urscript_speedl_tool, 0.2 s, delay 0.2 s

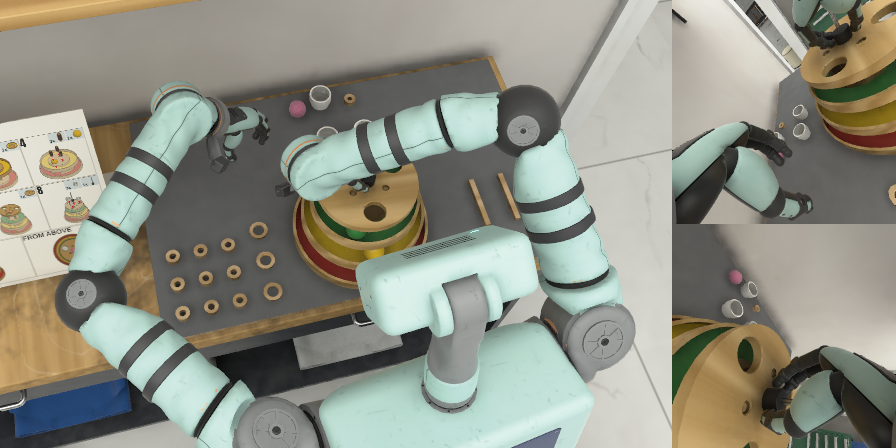R 101 1028 602, 46 88 -9, 19 -1 98, 24, tips 12 20 104, 20 57 105, 6 57 105. L -99 1043 663, 0 100 0, -71 0 -70, 44, tips 12 -11 105, 20 -68 106, 5 -67 105. Base. Camera 1226, 4 89 45, 100 -5 0

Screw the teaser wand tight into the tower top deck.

speedl(in_tool([0.000, -0.009, -0.001, -0.86, -0.01, -1.58]), a=5) # right
rq_move(136) # right
set_thumb([0.000, 0.000, 0.000]) # right
set_index([0.000, 0.000, 0.000]) # right
set_middle([0.000, 0.000, 0.000]) # right
speedl(in_tool([0.001, -0.001, -0.001, 0.00, 0.00, 0.00]), a=5) # left
rq_move(116) # left
set_thumb([0.000, 0.000, 0.000]) # left
set_index([0.000, 0.000, 0.000]) # left
set_middle([0.000, 0.000, 0.000]) # left
set_base([0.000, 0.000, 0.00])
